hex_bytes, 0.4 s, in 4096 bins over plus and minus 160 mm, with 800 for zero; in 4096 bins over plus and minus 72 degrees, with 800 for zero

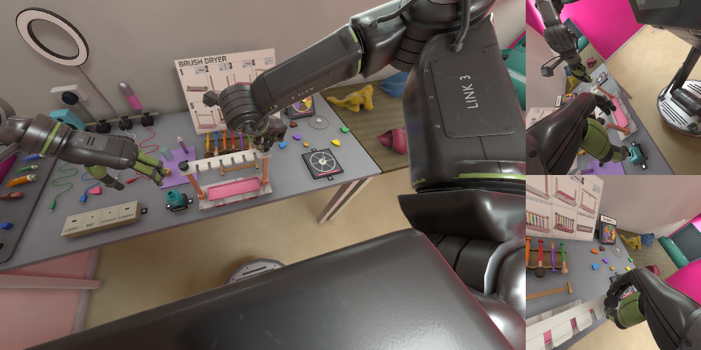R 7 391 366, 0 100 0, 56 0 83, 17, tips 15 31 123, 24 62 124, 6 64 125, -10 43 56, -22 42 51. L -281 342 207, 0 100 1, -97 0 -23, 70, tips 15 -4 124, 24 -89 125, 7 -90 125, -10 -40 66, -22 -39 59. Base. Head -16 56. Camera 624, 0 83 55, 100 0 0

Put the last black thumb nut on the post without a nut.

8077F186D80880A800FB28007E980F800800800800800800800800800800800800800800800800800800447800800800800800800800800800800800800800800800800800800800800
